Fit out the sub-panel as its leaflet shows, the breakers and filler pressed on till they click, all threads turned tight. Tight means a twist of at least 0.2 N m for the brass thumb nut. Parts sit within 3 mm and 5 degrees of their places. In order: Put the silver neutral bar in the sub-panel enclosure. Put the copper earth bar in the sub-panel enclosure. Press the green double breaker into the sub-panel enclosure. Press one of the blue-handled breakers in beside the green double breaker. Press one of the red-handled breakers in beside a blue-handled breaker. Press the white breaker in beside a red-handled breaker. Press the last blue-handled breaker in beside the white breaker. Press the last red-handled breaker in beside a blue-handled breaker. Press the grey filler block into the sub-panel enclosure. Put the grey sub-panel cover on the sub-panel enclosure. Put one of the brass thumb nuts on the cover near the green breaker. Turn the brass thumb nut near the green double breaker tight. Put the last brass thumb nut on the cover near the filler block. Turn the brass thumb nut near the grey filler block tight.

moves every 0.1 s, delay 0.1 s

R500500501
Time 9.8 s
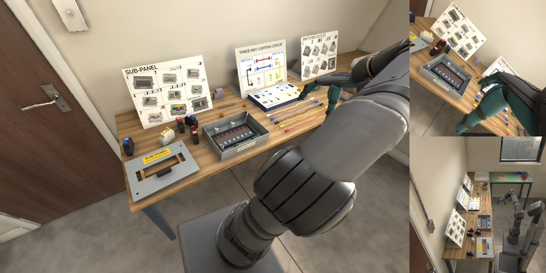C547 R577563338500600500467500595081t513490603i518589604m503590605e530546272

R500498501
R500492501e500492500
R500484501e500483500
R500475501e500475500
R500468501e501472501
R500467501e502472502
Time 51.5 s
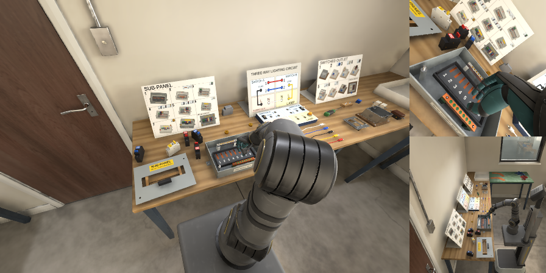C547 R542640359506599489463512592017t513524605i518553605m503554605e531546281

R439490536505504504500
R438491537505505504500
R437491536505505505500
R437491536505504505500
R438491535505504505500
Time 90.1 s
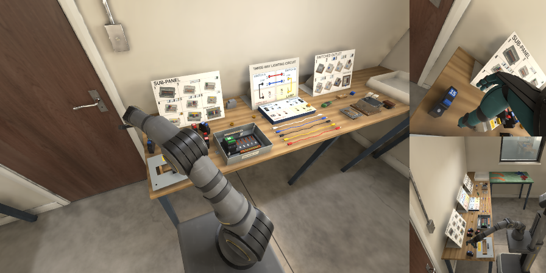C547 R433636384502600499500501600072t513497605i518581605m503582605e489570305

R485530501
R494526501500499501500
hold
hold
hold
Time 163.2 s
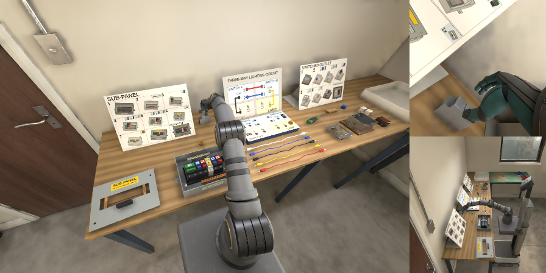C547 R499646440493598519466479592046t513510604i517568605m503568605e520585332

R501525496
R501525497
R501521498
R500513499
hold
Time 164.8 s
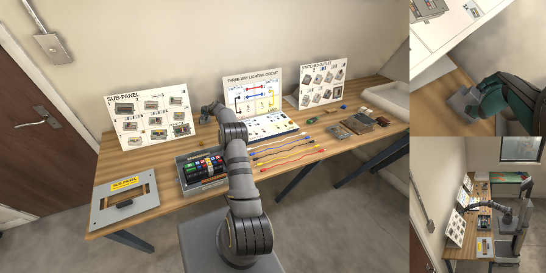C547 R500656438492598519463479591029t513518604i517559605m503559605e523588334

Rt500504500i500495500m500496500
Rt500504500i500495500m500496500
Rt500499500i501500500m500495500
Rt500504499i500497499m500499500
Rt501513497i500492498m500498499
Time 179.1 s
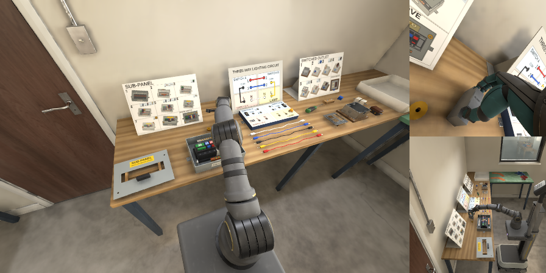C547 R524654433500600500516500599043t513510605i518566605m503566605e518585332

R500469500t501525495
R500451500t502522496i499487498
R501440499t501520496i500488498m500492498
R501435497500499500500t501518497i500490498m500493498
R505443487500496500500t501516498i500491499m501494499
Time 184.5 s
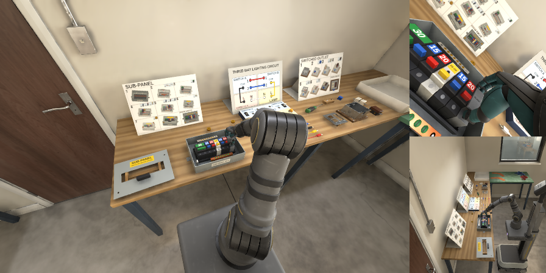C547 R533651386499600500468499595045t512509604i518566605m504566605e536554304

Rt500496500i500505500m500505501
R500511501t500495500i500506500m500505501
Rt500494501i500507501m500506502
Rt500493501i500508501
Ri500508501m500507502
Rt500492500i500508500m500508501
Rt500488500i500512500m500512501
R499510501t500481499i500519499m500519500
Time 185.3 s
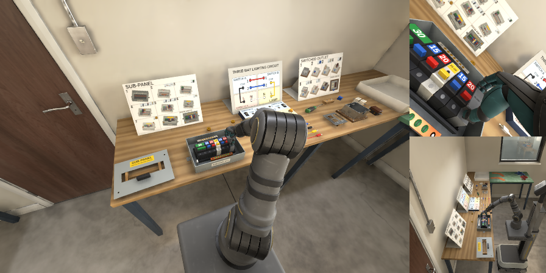C547 R534651386499600500468499595047t512509604i518569605m504568605e536554304

R500505500t500478497i500520497m500521499
R500496499t501477496i500506499m500518499
R501482498t501480495i500497500m500500499
R501460501t501497499i500494501m500493500
R500455501t500508502i500496501m500492501
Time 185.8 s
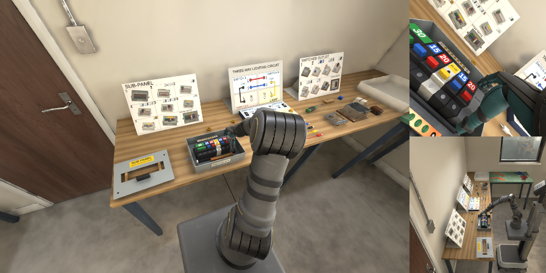C547 R533650385499600499467501595081t513487602i518586604m504590604e536553302

R500461500t499511503
R500473500t499509502
Ri500499500
hold
hold
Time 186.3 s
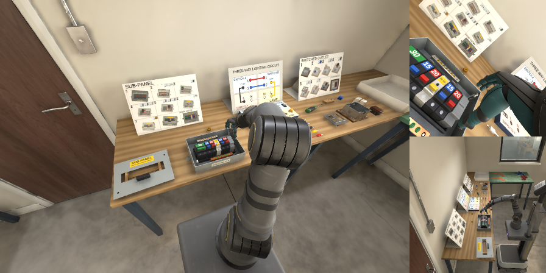C547 R534636385499600500468500595073t512496604i518582605m504582605e533550295

hold
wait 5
B500502500
B499508500
B497517500
R498500500 B495527500
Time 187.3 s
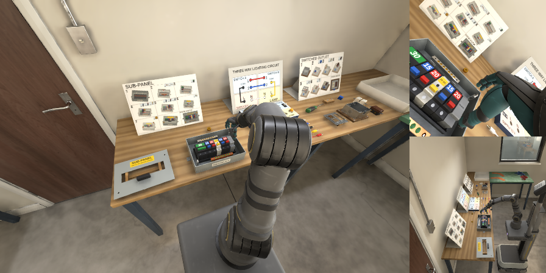C547 R533636385499600500467500595072t512497604i518581605m504582605e532550295

B494536500
B493544500
B492552500
B491558500
B490563500
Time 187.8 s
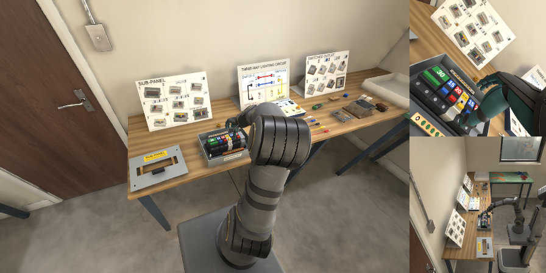C547 R533636385499600500467500595072t512497604i518581605m504582605e532550295

B489566500
B489569500
B489570500
B489571499
B489570499
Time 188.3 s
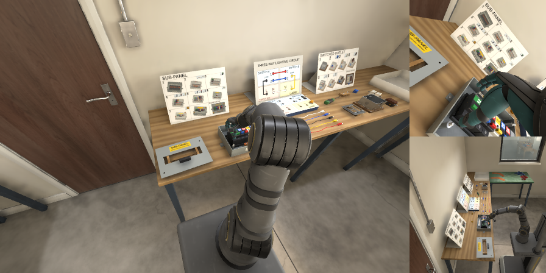C547 R533636385499600500467500595072t512497604i518581605m504582605e532550295

B489567500
B490563500
B491558500
B492552500
B492545500
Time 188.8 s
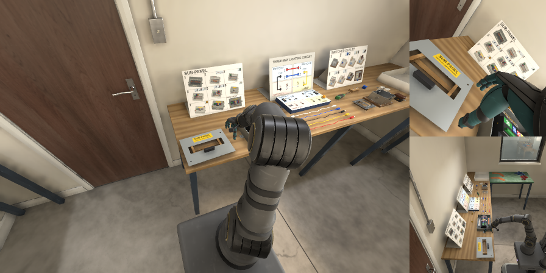C547 R533636385499600500467500595072t512497604i518581605m504582605e533550296

B494538500
B495529500
B497519500
B498510500
hold
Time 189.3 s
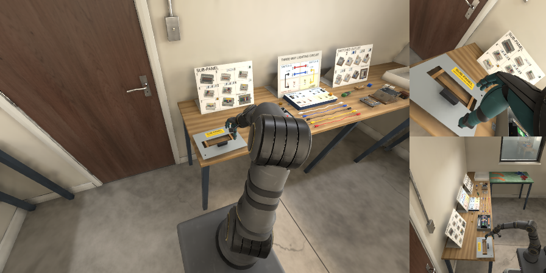C547 R534636385499600500467500595072t512497604i518581605m504582605e533550295

hold
R499500501501500501500i500499500
R494499501507499503500t500506500i500493500m500494500
R487498500515497505500t500512500i500488500m500489500
R483501500520496507500t500512500i500488500m500488500
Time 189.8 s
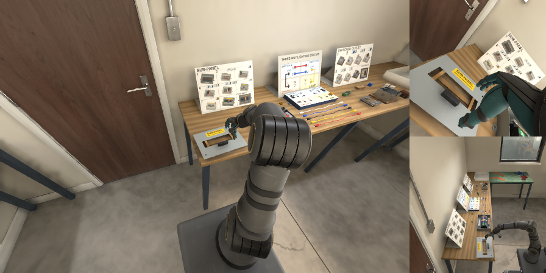C547 R533636385498600502467498594069t512498605i518579605m504581605e533550295

R482506499522496507500t500511500i500488500m500488500
R485516500521497507500t500511500i500488500m500488500
R491533501516499504500t500510500i500489500m500488500
R497547502t500510500i500495500m500495500
R500549502t500503500i500496500m500495500
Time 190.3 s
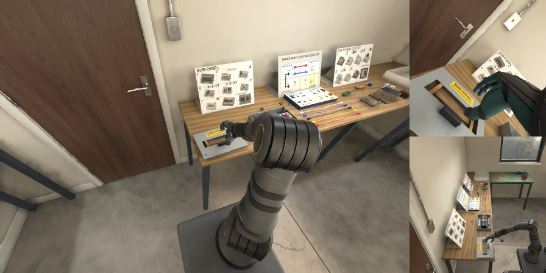C547 R525640386487595528464469588033t512515605i518560605m504562606e536550295

R501540501t500504500
R500524500501500500500t501505499i500495499m500497499
Rt500501500i500499500m500499500
Rt500501500
hold
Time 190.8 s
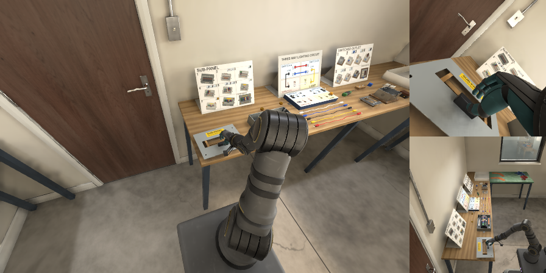C547 R525655386487594532465466587021t513523604i518555605m504557605e538555305

Ri500501500
hold
hold
hold
R499499501
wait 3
R501503501
R502507502
R502512502
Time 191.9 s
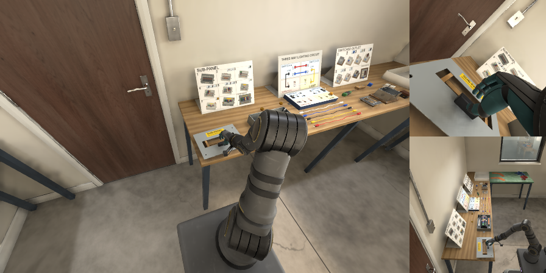C547 R525655386487594532464466587022t513522605i518556605m504557606e538556306

R502516502500501500500
R501516501
R501513501
R501508500
R500505500t500499500
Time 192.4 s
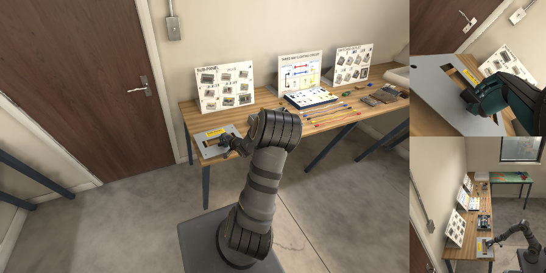C547 R526660387487594532465466587021t513523604i518556605m504557606e539558310

hold
Rt500497501
Rt500496501
Rt499495501
R500503501t499501501i500495500m500494500
hold
Rt500501501i500495500m500494500
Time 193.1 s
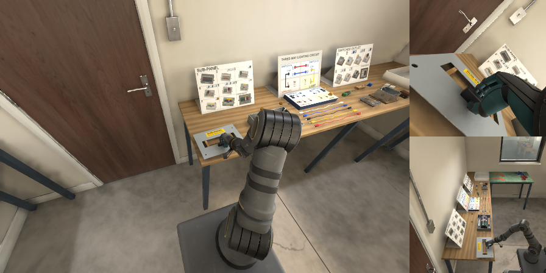C547 R526661387488594532465466587018t513526604i518556605m504557606e539559311

Ri499500500m500499500
Rt500505498i500495498m500497498
Rt501512496i499490497m500494497
Rt502518493i500486495m500492496
hold
Rm500492497
hold
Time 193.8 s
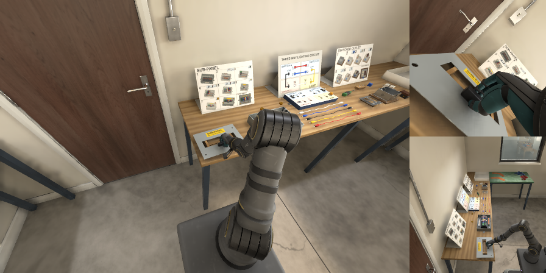C547 R526661387488594532465466587009t513530603i519551605m503552605e539559311

hold
Rt503517494
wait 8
R500493501
R500483501
R499465501
R500449500
R500438499
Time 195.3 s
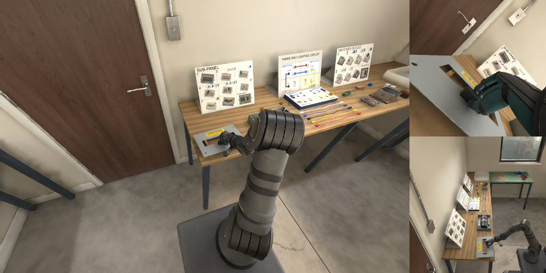C547 R526655387488594531465467588011t514529604i519552605m503552606e539557307

R501436499
R500445499
R501458500
R501474501
hold
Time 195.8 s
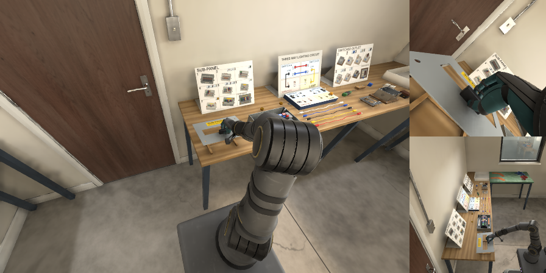C547 R526634387488594531465466588011t515529604i519552605m503552606e534549292

hold
R500498500
hold
hold
B501498500
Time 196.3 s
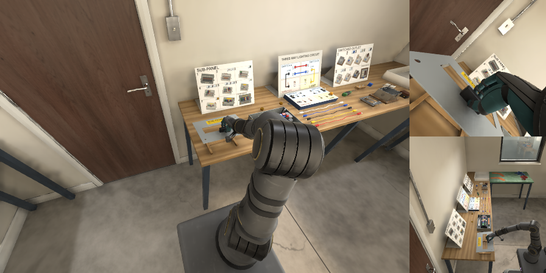C547 R526632387488594531465466588011t515529604i519552605m503552606e533548290

B502490500
B505478500
B508466500
B511455499
B513447499
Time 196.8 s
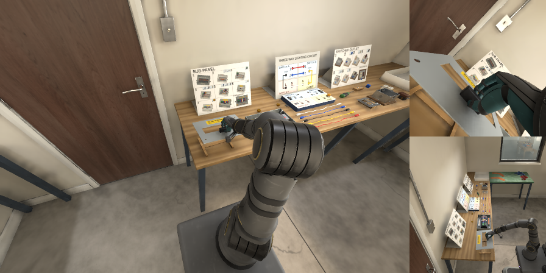C547 R526632387488594531465466588011t515529604i519552605m503552606e532548289

R501498500501500501500 B514441499
B515437500
B516435500
B516435499
B515438499
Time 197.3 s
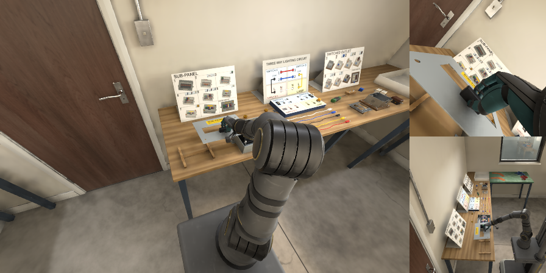C547 R526632387487594532465466587011t515529604i519552605m503552606e530548288

B513443500
B512451500
B510460499
B507470499
B504482500
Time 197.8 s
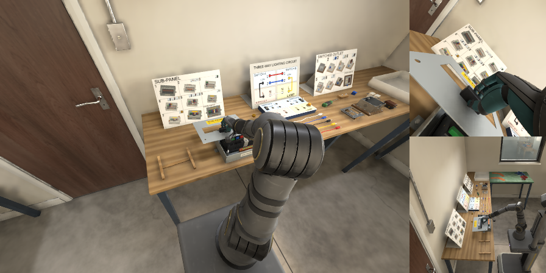C547 R526633387487594531465466587011t515529604i519552605m503552606e531548289

hold
R498497499
hold
hold
hold
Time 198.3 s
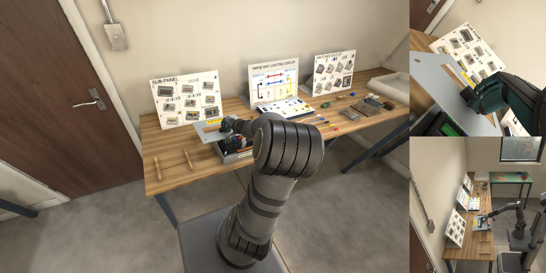C547 R526632387487594532465466587011t515529604i519552605m503552606e534548290

hold
hold
R508498497502500501500
R517497495503501501500
R532497490505502502500
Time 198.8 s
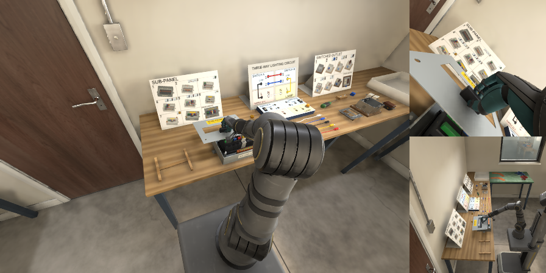C547 R527632386487594532465465587011t515529604i519552605m503552606e534548290

R544497487507503502500
R551498485507503503500
R550501485507503502500
R542507488505502502500
R532514491
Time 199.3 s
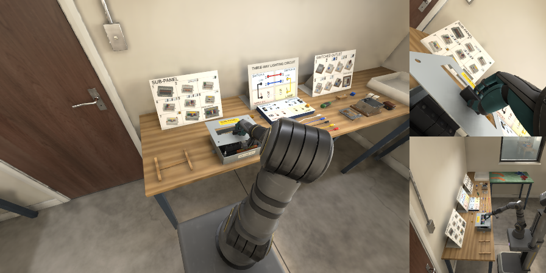C547 R544632382486590540470457585011t515529604i519552605m503552606e536548289

R520518494
R511519497
R505513499
hold
hold
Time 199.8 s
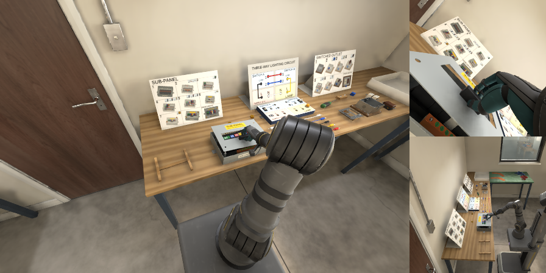C547 R551640380485590541470456585011t515529604i519552605m503552606e541551294

hold
hold
R499499499502499499500
R499500499503498498500
R499503499503497497500
R500505500504497497500
